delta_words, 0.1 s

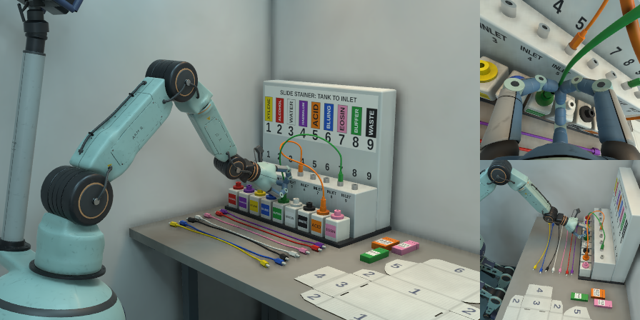R 144 476 1850, 70 40 59, 65 -2 -76, 1, tips 0 -12 133, 7 4 132, -4 3 131. Base. Camera 610, 0 21 98, 100 0 0

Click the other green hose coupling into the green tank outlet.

R up 2 tipaway 0 open 17t500494500i508505501m488506501 B500500500
